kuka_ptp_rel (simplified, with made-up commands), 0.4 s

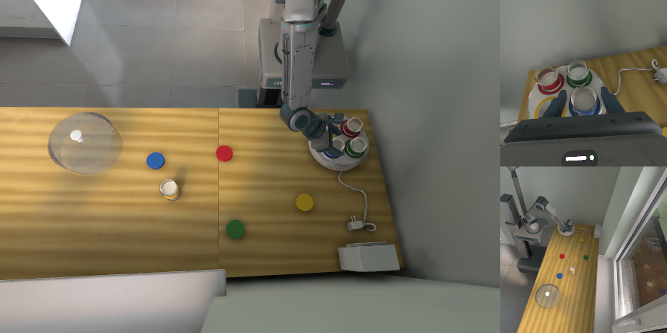R joints 35 32 27 125 58 48 38, 477 96 106, 10 80 -60, 99 -12 0, 65. Torso joints 475. Camera 816 -267 827, -34 8 -94, 4 100 8

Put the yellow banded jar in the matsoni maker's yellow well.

PTP_REL {A1 6.75, A2 -9.95, A3 -3.33, A4 -0.30, A5 2.29, A6 5.94, A7 6.95}
